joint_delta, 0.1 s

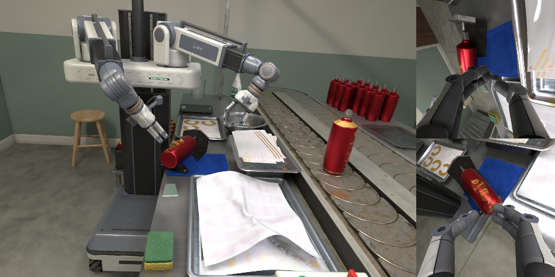R joints -24 78 168 36 -97 -8, 455 164 174, -50 41 -76, 80 56 -22, 24, tips 0 -22 145, 12 20 147, -12 20 147. L joints 53 79 58 19 -106 -162, 326 416 180, -2 -54 -84, 33 79 -51, 0, tips 0 3 144, 12 -4 147, -12 -5 147. Torso joints 712. Camera 1325 284 529, -92 5 -38, 3 100 7

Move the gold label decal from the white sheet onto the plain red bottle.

R500504489504515409501t500500500i500500500m500500500 L501501497499504504500t500501501i500501499m500502499
